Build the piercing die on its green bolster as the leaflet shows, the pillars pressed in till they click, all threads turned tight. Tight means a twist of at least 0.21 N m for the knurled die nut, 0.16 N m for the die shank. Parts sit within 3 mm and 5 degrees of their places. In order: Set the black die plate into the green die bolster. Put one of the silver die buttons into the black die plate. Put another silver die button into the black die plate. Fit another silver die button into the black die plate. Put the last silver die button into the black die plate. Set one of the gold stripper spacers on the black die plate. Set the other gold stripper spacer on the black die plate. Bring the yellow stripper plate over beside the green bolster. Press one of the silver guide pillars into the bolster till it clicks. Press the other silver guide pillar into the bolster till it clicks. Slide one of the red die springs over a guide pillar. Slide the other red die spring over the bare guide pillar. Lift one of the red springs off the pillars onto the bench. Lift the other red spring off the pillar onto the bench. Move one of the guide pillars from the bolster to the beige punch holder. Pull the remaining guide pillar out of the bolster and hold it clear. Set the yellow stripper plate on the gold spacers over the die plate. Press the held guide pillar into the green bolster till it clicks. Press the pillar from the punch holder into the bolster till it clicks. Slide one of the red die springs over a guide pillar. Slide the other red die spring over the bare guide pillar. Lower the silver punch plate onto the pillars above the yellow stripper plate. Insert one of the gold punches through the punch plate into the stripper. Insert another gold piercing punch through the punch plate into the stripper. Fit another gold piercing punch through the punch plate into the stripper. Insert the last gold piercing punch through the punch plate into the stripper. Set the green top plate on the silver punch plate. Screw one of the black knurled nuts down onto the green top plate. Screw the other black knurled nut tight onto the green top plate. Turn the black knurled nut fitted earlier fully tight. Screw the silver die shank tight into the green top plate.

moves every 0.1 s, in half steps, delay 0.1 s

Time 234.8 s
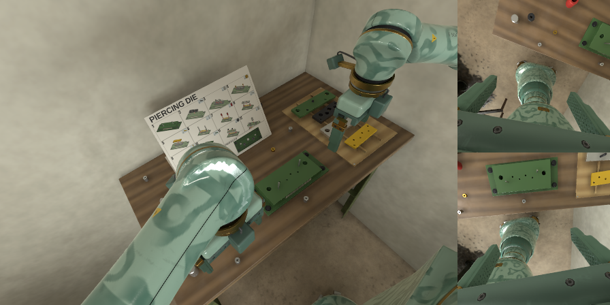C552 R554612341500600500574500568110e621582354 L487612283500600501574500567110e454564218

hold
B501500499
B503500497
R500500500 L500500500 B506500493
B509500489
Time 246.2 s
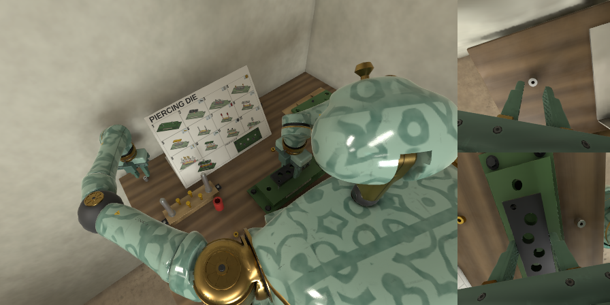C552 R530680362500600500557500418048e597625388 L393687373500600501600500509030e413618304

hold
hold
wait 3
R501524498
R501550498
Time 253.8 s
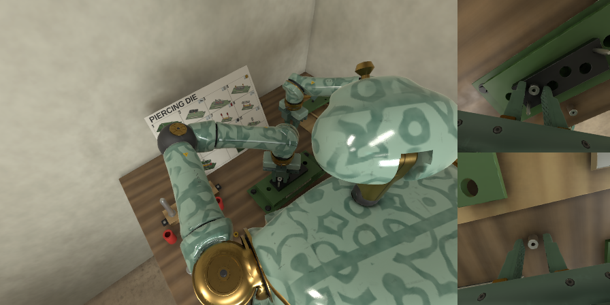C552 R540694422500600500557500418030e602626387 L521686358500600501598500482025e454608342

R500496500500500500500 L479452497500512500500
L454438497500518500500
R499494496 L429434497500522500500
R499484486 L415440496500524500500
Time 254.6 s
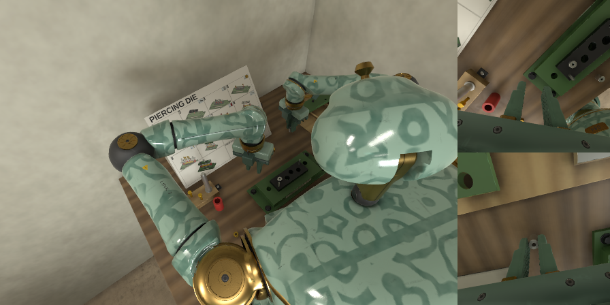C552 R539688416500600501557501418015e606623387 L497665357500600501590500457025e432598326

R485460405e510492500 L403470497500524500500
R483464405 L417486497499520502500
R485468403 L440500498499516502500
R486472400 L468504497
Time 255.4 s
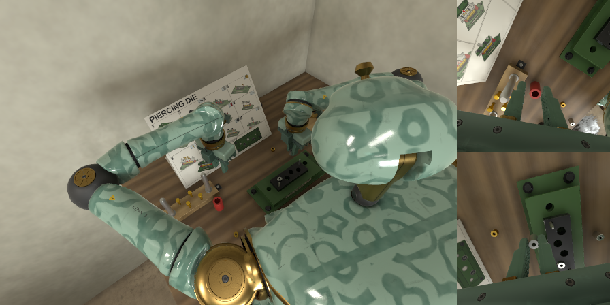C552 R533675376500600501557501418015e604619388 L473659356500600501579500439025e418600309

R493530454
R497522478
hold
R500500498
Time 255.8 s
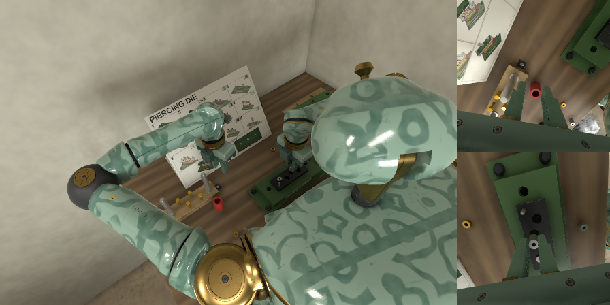C552 R531679365500600500557500418015e600623388 L473659356500600501579501439025e418600309

hold
hold
hold
R502510500504500516500
R502520501507500529500
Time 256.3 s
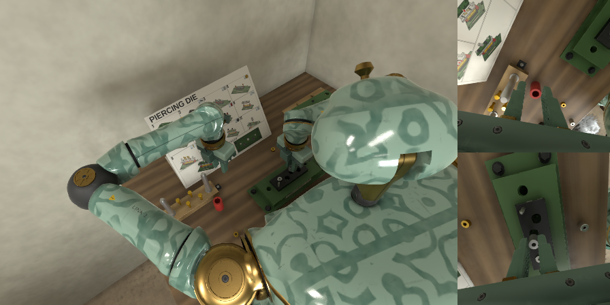C552 R531679365500600500557500418015e600624388 L473659356500600501579501439025e418600309

R504520499504500524500
R502512500 L502498500
R502506500
R504502499
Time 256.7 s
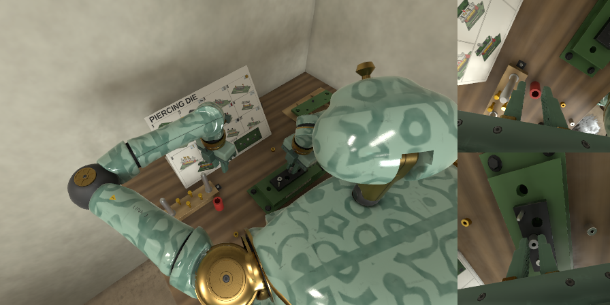C552 R531683365485599503556511418015e608629386 L473659356500600501579501439025e418600309

R508502498
R508504498499500496500
R502504500498500484500
R498504500495500470500
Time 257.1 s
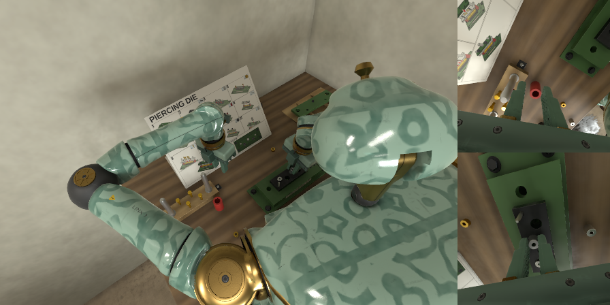C552 R532683365485599503557511418015e609629386 L473659356500600501579501439025e418600309

R496504501497500478500
R498506499
R500504498
R500500498500500500500
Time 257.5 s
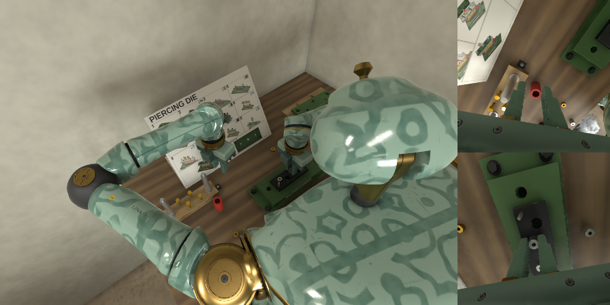C552 R531685365499600501557501418015e601627387 L473659356500600501579501439025e418600309

hold
hold
R500504500
R500508500
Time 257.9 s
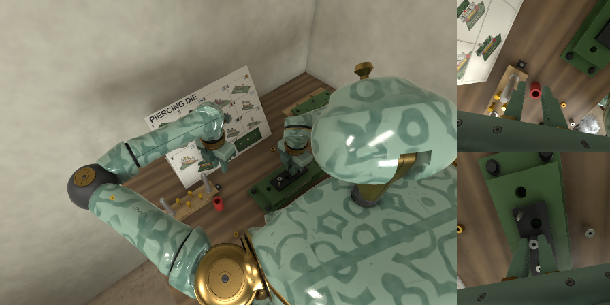C552 R531685365500600501557501418015e600627387 L473659356500600501579501439025e418600309

hold
R500500498500500500511
hold
R500496500
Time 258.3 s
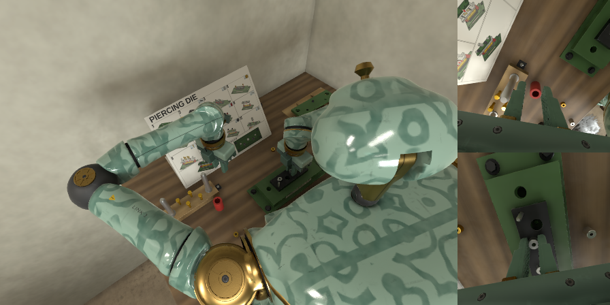C552 R531686365500600501557501418025e600627387 L473659356500600501579501439025e418600309

R500488500e502502500
R500480500
R501486498
hold
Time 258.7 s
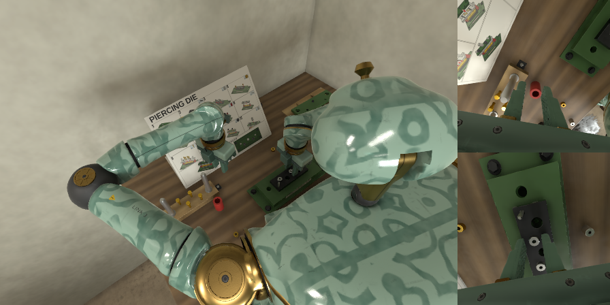C552 R531684365499600500557501418026e600627387 L473659356500600501579501439025e418600309

hold
R500498500
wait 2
R500496500 L502494500
R500484500e500468498 L502482500e503484497
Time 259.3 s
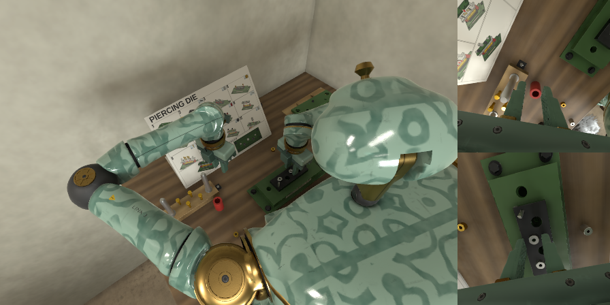C552 R531683365500600501557501418026e600627387 L473659356500600501579501439025e418600309

R501468498e501440494 L501468498e506466492
R501454498502500501500e502428489 L501456496e507452488
R501446498e503426489 L501446496e507446488
R502446500e502430489 L500446498502500501500e508446490
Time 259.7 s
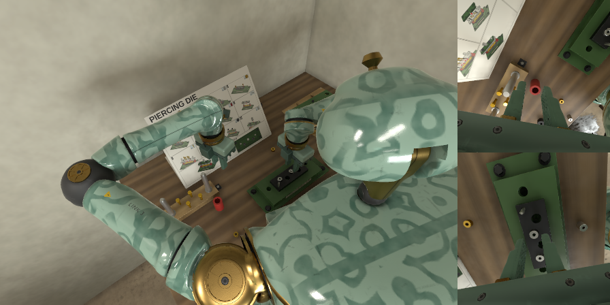C552 R531678365500600501557501418026e600616386 L473654356500600501579501439025e419593308

R500456500e502442489 L498456500e508454490
R500458498e502448489 L500460500500500500500e506458492
R500460498e502450489 L500460500e507458494
R500458500e502446489 L500458500e507456494
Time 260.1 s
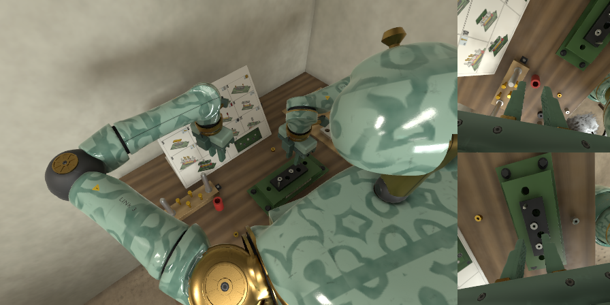C552 R531666364499600501557502418026e601603384 L473643356500600502579501439025e420583306

R502460500e502448489 L502460500e507458494
R502460500e502448489 L500460500e507458494
R500462500e500448490 L500464500e507460494
R500472500e498452490 L500472500e505466497
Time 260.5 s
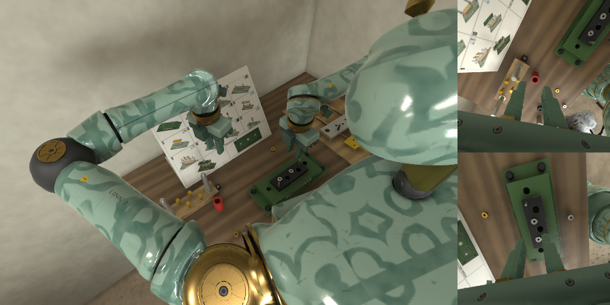C552 R531658364499600501557502418026e601591382 L473634356500600501579501439025e422573305

R500486500498500500500e499468494 L500486500e504480499
hold
hold
L500496500500500500500
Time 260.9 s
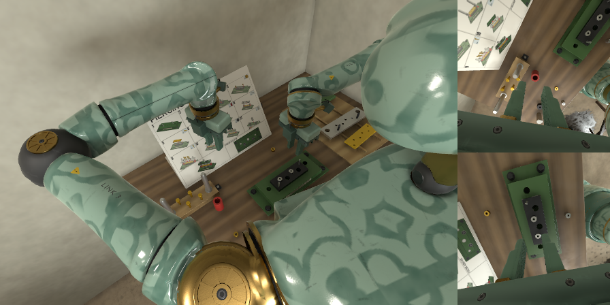C552 R531654364499600500557501418026e601584380 L473631356500600501579501439025e423569304

hold
hold
R505506488 L503506485498500500500
R512518472 L506516464496498501500
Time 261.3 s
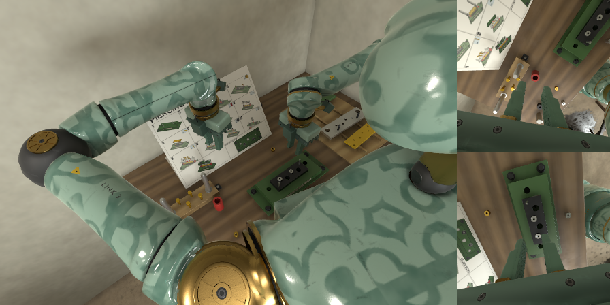C552 R531654365499600500557501418026e601584380 L473630356500600501579501439025e423569304

R518538455 L509530442497496503500
R522558445 L510544430497494503500
R523570443501500498500 L510556423495492503500
R524574445501500498505 L510560423493492504504
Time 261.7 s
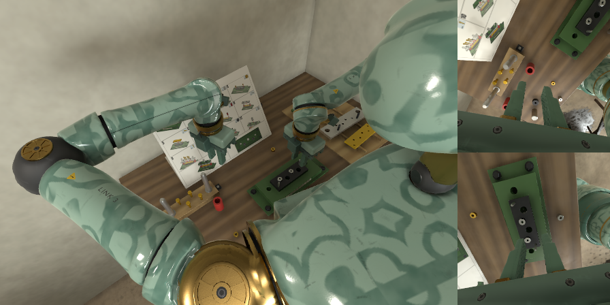C552 R535662356499600501557501418026e601590380 L474637346498600499581501441025e420571301

R522576447 L511560425493492504500
R523578449 L511560425493494504500
R517570459 L511560425495494503500
R512556472 L511562425495492503500
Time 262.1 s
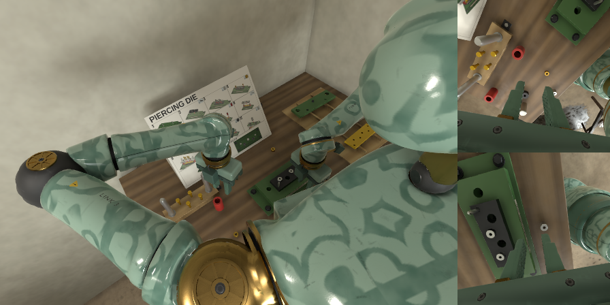C552 R539679345500600501557501418030e599601379 L476650330495600494584501446029e418576299

R507534486 L511562427493492504500
L511564427493494504500
L509564428493494504500
R500498500 L509564428494492501500
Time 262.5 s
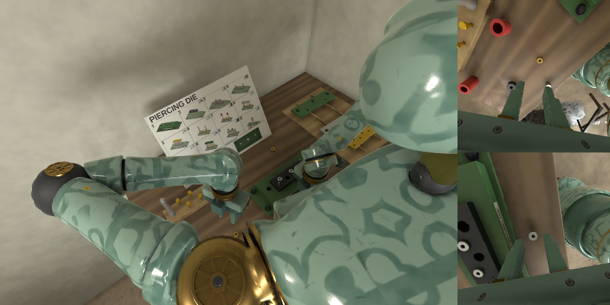C552 R541687341500600501557501418031e598607377 L478664314493599489587501450029e418585299

L510566432494492501500
L510568432495494503500
L507560445495494503500
L505548462494496501500
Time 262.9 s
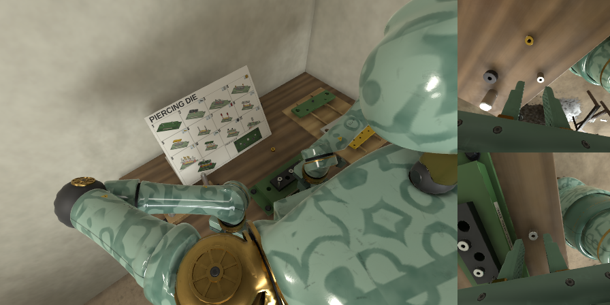C552 R541687341500600501557501418031e598607377 L480679299491598484589501455029e419598299

L503530477
L502512491
hold
hold
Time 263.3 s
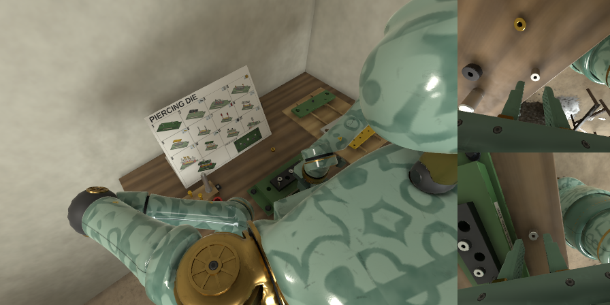C552 R541687341500600501557501418031e598607377 L481686294491598482590500457029e420604298

L500498500
hold
hold
L500498500
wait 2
R500516500
R502532500498500500500
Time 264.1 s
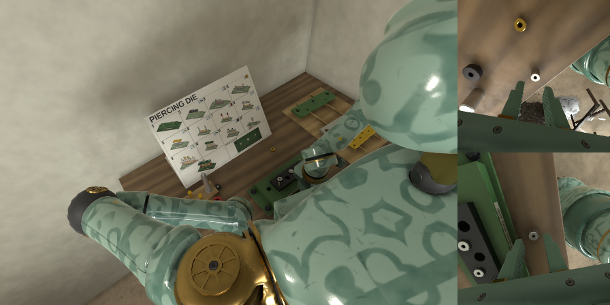C552 R541687341500600501557501418031e598607377 L481686294491598482590500457029e420604298

R502532500
R500524500
R500514500
R500504498500498500470
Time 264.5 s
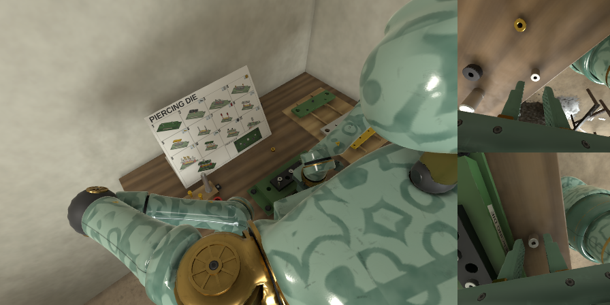C552 R541693342500600500557500418031e598611376 L481686294491598482590500457029e420604298

R500498500
R500496500
hold
R500494500
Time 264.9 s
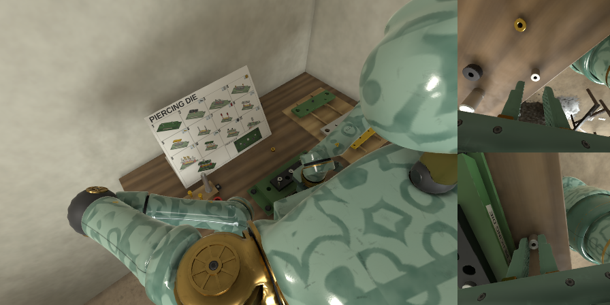C552 R541694342500600500558500418015e598611376 L481686294491598482590500457029e420604298

R501478504
R499458513
R496442536
R492434562
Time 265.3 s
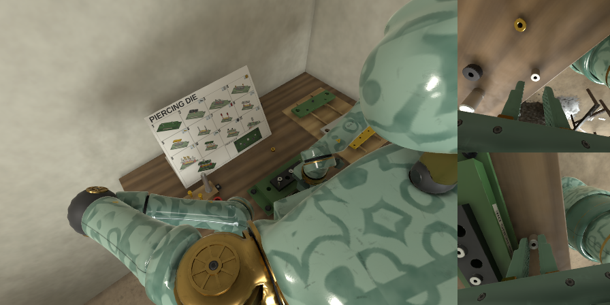C552 R541689343500600500558500418015e599608377 L481686294491598482590500457029e420604298

R491446582
R491464591
R492488578
R495508555
